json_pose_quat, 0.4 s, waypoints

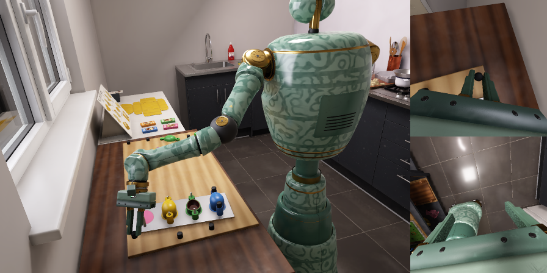R 434 -279 104, 0 0 -100, 0 -100 0, 110. L -241 767 79, -44 24 -86, 46 89 1, 18. Base. Camera -986 705 695, 89 -22 -40, -27 -96 -6
{"right": {"position": [0.434, -0.279, 0.104], "rotation": [0.000, 1.000, 0.000, 0.000], "gripper": 0.110}, "left": {"position": [-0.241, 0.767, 0.079], "rotation": [0.252, -0.226, -0.939, -0.066], "gripper": 0.018}, "base": [0.000, 0.000, 0.000]}

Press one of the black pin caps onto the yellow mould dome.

{"left": {"position": [-0.183, 0.675, 0.098], "rotation": [0.260, -0.086, -0.961, -0.023], "gripper": 0.007}}
